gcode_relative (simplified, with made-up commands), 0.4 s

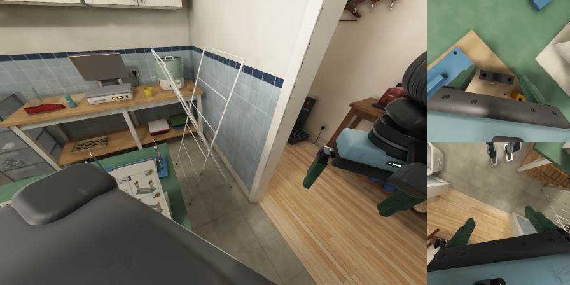R 346 -116 1193, 0 0 -100, 0 100 0, 110. L -61 795 903, 49 -6 -87, -10 -100 1, 94. Base. Head 27 40. Camera 106 39 1440, 68 35 -64, 45 -89 0

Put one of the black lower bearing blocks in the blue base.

T2 G91 G1 X-0.5 Y0.3 Z-1.2
